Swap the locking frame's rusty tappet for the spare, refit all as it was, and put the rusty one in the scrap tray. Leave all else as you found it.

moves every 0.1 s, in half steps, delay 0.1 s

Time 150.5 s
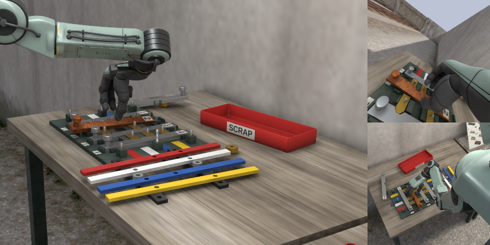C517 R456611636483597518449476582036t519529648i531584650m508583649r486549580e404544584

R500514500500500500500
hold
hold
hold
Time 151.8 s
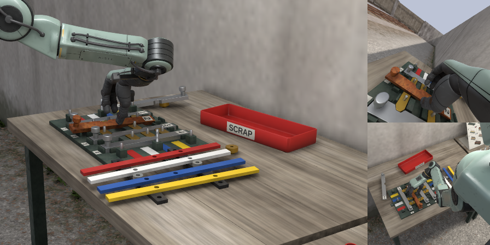C517 R457615636480595523452470582034t519529648i531583650m508583649r486549580e409541584

R500520500i500490500m500490500
Rt500499500i500496500m500497500
Rt501514496i499493497m500494497r500500498
Rt503530490i498487495m499488494r500500496
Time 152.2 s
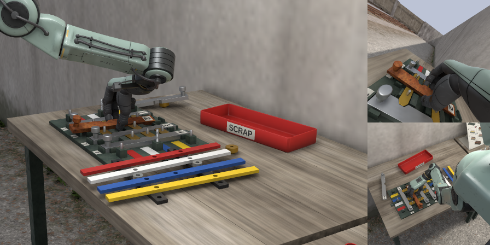C517 R457618637480595523451470582026t520532649i531577651m508578650r486549580e410540585

Rt505541483i497481493m499483492
Rm499483492r500500497
R498492501t504540483i497479492m499481491r500500497
R500478500i497479493r500500497
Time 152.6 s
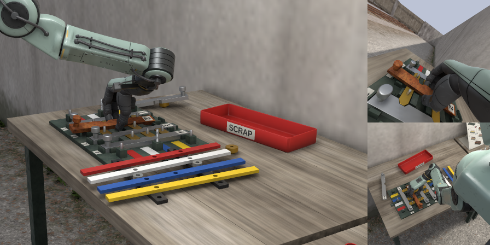C517 R457618636480595523451470582023t520535648i531577650m508578649r486549575e410541584

R502460499r500501497
R504452500500502500500t505540483r500501497
R513460499498510501500
R523476499499516503500m499482492r500501497
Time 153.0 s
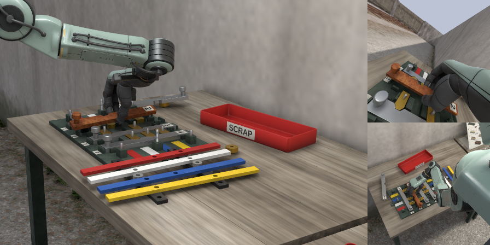C517 R458611637481595523453471583023t519534648i531577650m508577649r486550571e406543583

R537488502498522505500
R548494502496528506500
R553492503495532504500r500501498
R551492504495532504500
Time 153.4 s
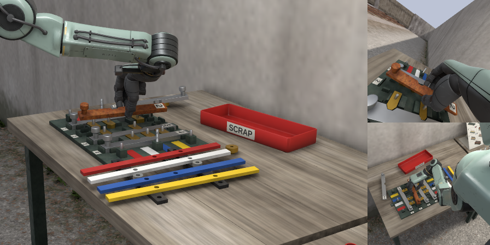C517 R467609637482595524470472591023t519534648i531576650m509577649r486551568e409541583

R548490502495532504500
R548490502495534504500
R551492504494534502500
R551492504494532502500
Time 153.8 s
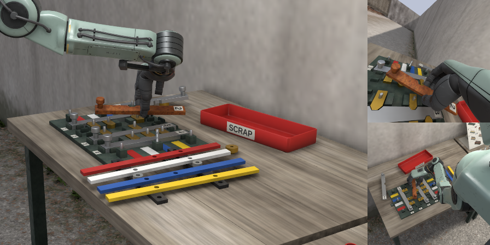C517 R478608638485596524495475597023t519534648i531577650m509577649r486551567e411540582

R546490503494530502500
R542490503494526500500
R531492503496520500500
R520494501498512501500t506541482
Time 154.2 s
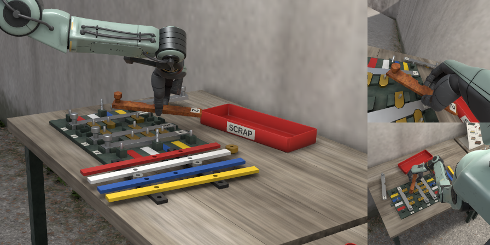C517 R488607639489597523516479596023t519534648i531577650m509577649r486551567e413539582

R509496501498506501500
hold
hold
hold
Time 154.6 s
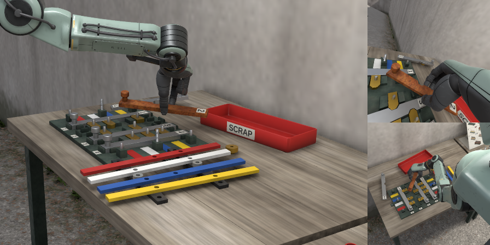C517 R490607639489597522521480596023t519535648i531577650m509577649r486551567e413539583

hold
hold
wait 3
Re497512499
R499494498
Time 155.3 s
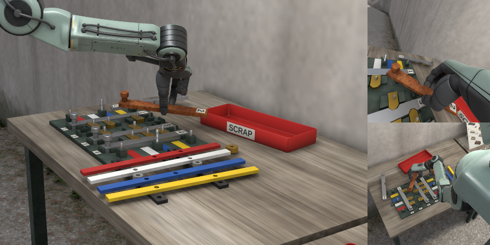C517 R490607639489597522520480596023t519535648i531577650m509577649r486551567e412540583

Re495522498
Re496526500
Re496528500
R500492500t507541482e497526499
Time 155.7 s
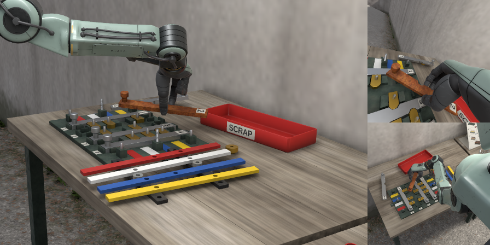C517 R490607639489597522520480596023t519535648i531577650m509577649r486551567e411545582

Re497528499
Re497530499
Re497534499
Re497536499
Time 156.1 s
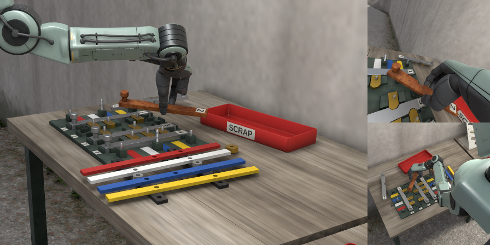C517 R490607639489597522520480596023t520535648i531577650m509577649r486551567e411552582

Re500536500
Re502538499
Re502538499
Re502538499
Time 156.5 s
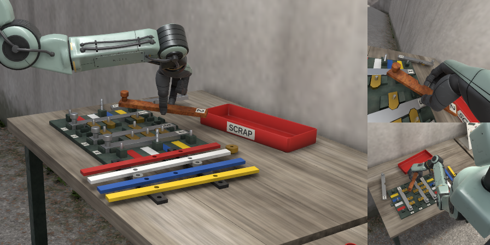C517 R490607639489597522520480596023t520535648i531577650m509577649r486551567e410561582

Re504538500
Re504538500
Re506536500
Re507536502
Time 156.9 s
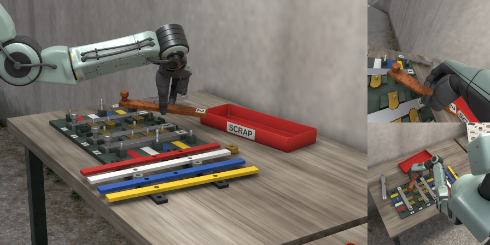C517 R490607639490597522520480596023t520535648i531577650m509577649r486551567e411568582

Re509536501
Re509536501
Re509534501
Re511532500
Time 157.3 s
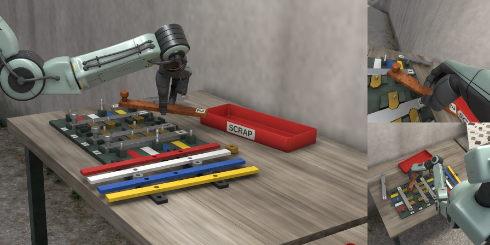C517 R490607639489597522520480596023t520535648i531577650m509577649r486551567e413578583

Re512532502
Re512534502
Re512534502
Re513532501
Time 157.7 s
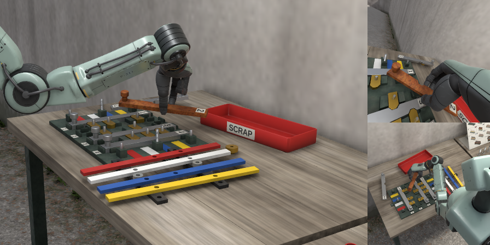C517 R490607639489597522520480596023t520535648i531577650m509577649r486551567e415586583

Re513530501
Re513530501
Re513530501
Re516530502
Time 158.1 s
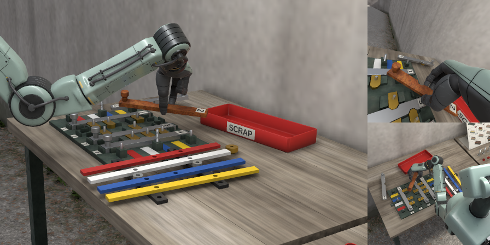C517 R490607639489597522520480596023t520535648i531577650m509577649r486551567e418593583

Re514526503
R498496501501500502500e512522502
Re509518501
Re509514501
